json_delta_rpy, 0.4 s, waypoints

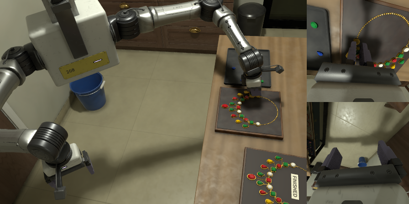R 603 -151 1054, 0 0 -100, 0 -100 0, 94. L 456 625 858, 16 21 -97, 79 -61 0, 13. Camera 1068 -1 1742, -65 18 -74, 40 91 -13

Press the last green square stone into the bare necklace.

{"right": {"position": {"x": -0.1, "y": 0.1, "z": 0.0}}, "left": {"position": {"x": 0.0, "y": 0.0, "z": -6.0}, "grip": 0.00}}
